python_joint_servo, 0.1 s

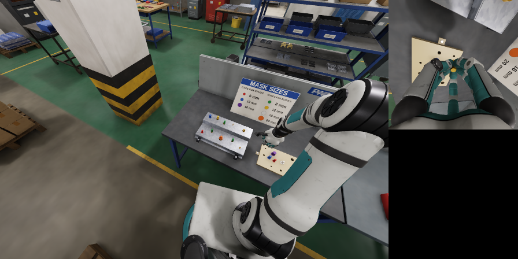R joints 18 26 120 0 22 31, 541 -153 138, 21 -6 -98, 64 -74 18, 8, tips 0 -11 148, 12 -3 147, 7 10 147, -7 10 148, -11 -3 147. Torso joints 789. Base. Camera 13 204 866, 57 14 -81, 24 -97 0
arm.servo_j([0.310, 0.455, 2.088, 0.003, 0.381, 0.534])
arm.gripper.move(0.008)
arm.move_thumb(0.000, -0.011, 0.148)
arm.move_index(0.012, -0.003, 0.147)
arm.move_middle(0.007, 0.010, 0.147)
arm.move_ring(-0.007, 0.010, 0.148)
arm.move_little(-0.011, -0.003, 0.147)
torso.move(0.789)
base.move(0.000, 0.000, 0.000)

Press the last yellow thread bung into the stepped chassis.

arm.servo_j([0.229, 0.442, 2.061, 0.009, 0.375, 0.720])
arm.gripper.move(0.000)
arm.move_thumb(0.000, -0.004, 0.144)
arm.move_index(0.004, -0.002, 0.143)
arm.move_middle(0.001, 0.002, 0.142)
arm.move_ring(-0.001, 0.002, 0.143)
arm.move_little(-0.003, -0.001, 0.142)
